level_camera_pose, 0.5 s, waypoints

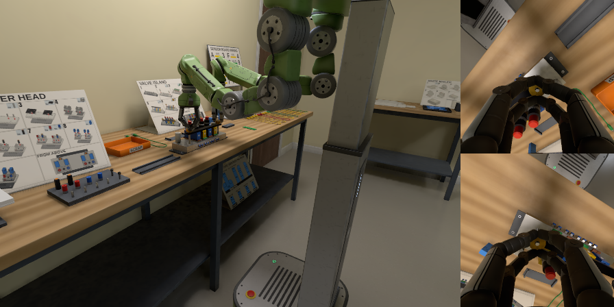R -48 290 1307, 0 100 0, -8 0 -100, 0, tips 19 -5 144, 18 7 146, -18 5 145, -18 -6 146. L -166 290 1126, 0 100 0, -98 0 -20, 0, tips 20 1 143, 18 -5 146, -18 -4 145, -18 4 145. Base. Camera 397, 1 34 94, 100 -4 0
R488573577500600500492500400000t500500500i500500500m500500500r500500500 L458572532500600500402500480000t500500500i500500500m500500500r500500500 B500500500

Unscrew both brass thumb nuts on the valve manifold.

R488573577500600500587500451000t500507497i500484492m500486493r500516491 L458573531500600500477500403000t499497499i500515493m500513494r500486493
